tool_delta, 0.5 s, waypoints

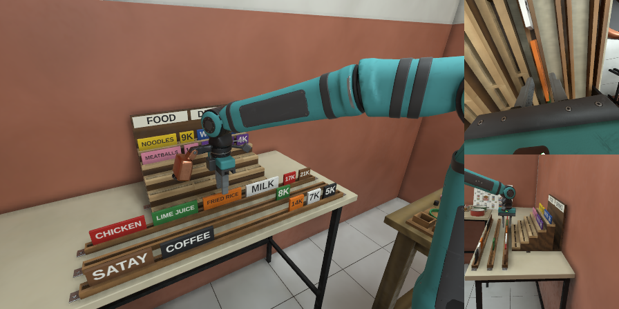R -42 398 643, 0 100 0, 45 0 -89, 32. Base. Camera 463, -1 40 92, 100 2 0

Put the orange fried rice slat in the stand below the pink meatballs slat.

R500499530 B500500500
